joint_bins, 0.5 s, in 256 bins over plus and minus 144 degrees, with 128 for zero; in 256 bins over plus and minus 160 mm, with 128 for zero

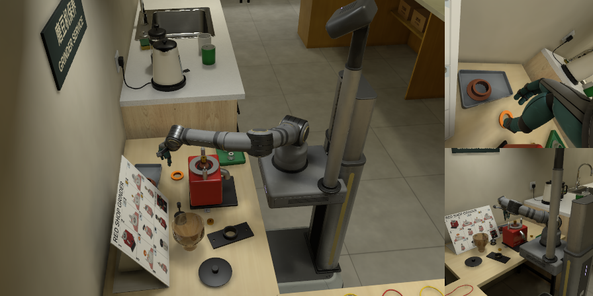R joints -55 68 -79 90 43 51 44, 566 -33 169, 0 1 -100, 44 -90 -1, 38, tips 13 15 105, 20 65 105, 5 65 105. Torso joints 507. Base. Camera 433 1271 1252, -6 -78 -62, -100 8 -1

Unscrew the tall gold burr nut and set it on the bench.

133 131 122 117 125 161 163 128 128 128 128 128 128 128 128 128 128 128 128 128 128
